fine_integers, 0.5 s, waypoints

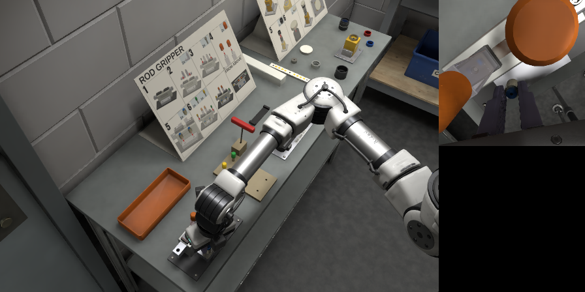R 547 351 936, 7 5 -100, -4 -100 -5, 16. Base. Camera 199 556 1854, 51 -35 -78, -56 -83 0
54683,35091,93573,-30887,685,-1094,1636,0,0,0

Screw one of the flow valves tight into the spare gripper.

54682,35110,93558,-30882,668,-1091,3133,-4,2,-2
